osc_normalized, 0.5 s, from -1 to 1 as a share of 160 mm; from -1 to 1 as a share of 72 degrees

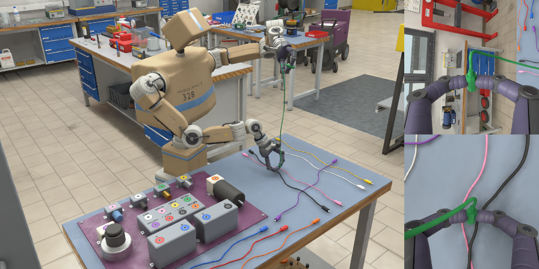R 550 5 19, 51 19 -84, -14 -95 -29, 7, tips 0 -12 129, 0 12 130. L 563 25 483, 62 -71 -34, -42 8 -91, 6, tips 0 12 129, 0 -11 130. Base. Camera 1101 -1352 906, -53 73 -44, 82 57 -4

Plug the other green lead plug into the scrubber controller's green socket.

[-0.002, -0.200, 0.402, 0.017, -0.208, 0.170, 1.00, 0.000, 0.009, -0.004, 0.000, 0.000, 0.000, -0.087, 0.173, -0.101, -0.059, 0.114, -0.038, 1.00, 0.000, 0.000, 0.000, 0.000, 0.000, 0.000, 0.000, 0.000, 0.000]
